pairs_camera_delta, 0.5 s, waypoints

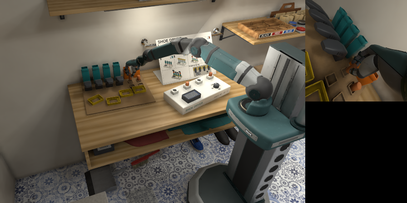R -148 -181 1644, -15 71 69, -76 -53 38, 15, tips 15 32 124, 24 62 125, 7 63 125. Base. Camera 1751, 1 -78 -62

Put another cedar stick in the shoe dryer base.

position x=+98 y=-7 z=-39 rotation rx=-0.1 ry=+2.6 rz=+2.2 grip=-15 thumb thumb_x=+1 thumb_y=+14 thumb_z=-4 index index_x=-1 index_y=-7 index_z=-3 middle middle_x=-1 middle_y=-7 middle_z=-3 | base forward=+0 left=+0 turn_left=+0.0
